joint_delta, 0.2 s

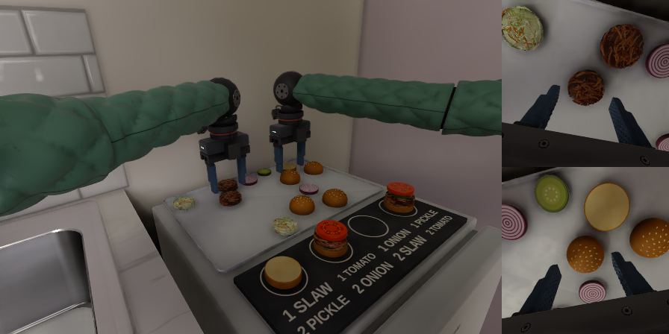R joints 43 20 -41 70 39 -95 17, 908 -192 56, 0 0 -100, 18 -98 0, 69. L joints 51 14 -62 69 49 -90 56, 879 6 56, 0 0 -100, 18 -98 0, 68. Torso joints 915. Base. Camera 304 190 337, 85 -37 -37, -41 -91 -5

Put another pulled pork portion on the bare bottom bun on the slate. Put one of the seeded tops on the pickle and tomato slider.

R498496498487497512496500 L496496498489496510495500 B500500500
